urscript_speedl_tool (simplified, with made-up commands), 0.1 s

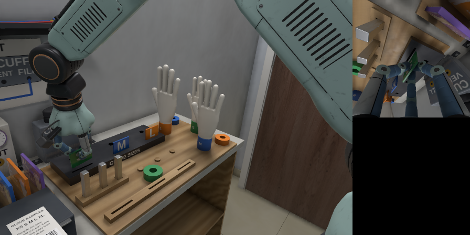R -220 342 522, -1 97 24, -73 -17 67, 1, tips 0 -11 145, 7 4 143, -6 4 143. Camera 424, 3 40 92, 100 -7 0

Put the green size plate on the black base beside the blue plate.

speedl(in_tool([0.001, -0.002, 0.025, 0.00, 0.00, 0.00]), a=5)
rq_move(255)
set_thumb([0.000, 0.009, 0.000])
set_index([0.011, -0.011, 0.010])
set_middle([0.000, 0.000, 0.000])
